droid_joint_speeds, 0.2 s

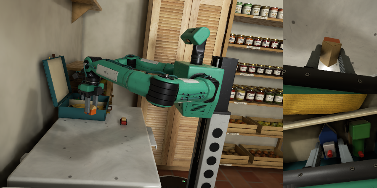R joints 97 29 -112 69 102 -75 -53, 729 -229 25, 0 0 -100, 100 0 0, 35. L joints 97 49 -90 95 95 -95 13, 623 285 151, 1 0 -100, -54 -84 0, 37. Torso joints 580. Base. Camera 499 1226 473, -11 -97 -24, -99 8 11

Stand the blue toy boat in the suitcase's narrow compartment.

[-0.03, 0.00, 0.00, 0.00, -0.01, 0.02, 0.00, 0.70, 0.00, 0.00, 0.00, 0.00, 0.00, 0.00, 0.00, 0.69, 0.000, 0.000, 0.000, 0.00]
